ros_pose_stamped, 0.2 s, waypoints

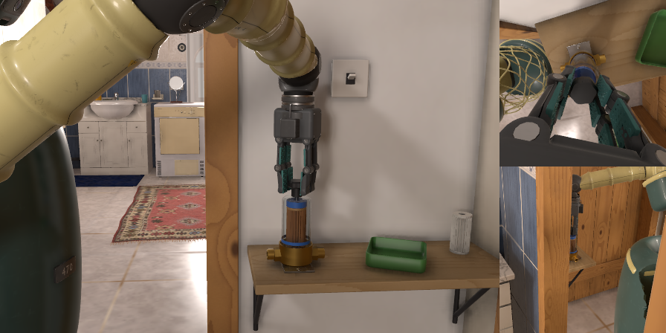R 563 238 988, 0 -1 -100, 96 -26 1, 33. Camera 666 -703 1194, -20 96 -18, 98 21 0
pose: {position: {x: 0.5631, y: 0.2384, z: 0.9877}, orientation: {x: 0.795, y: 0.606, z: -0.001, w: 0.006}}
gripper: {position: 0.0330}

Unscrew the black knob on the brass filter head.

pose: {position: {x: 0.5639, y: 0.2404, z: 0.9886}, orientation: {x: 0.625, y: 0.781, z: -0.002, w: 0.000}}
gripper: {position: 0.0239}
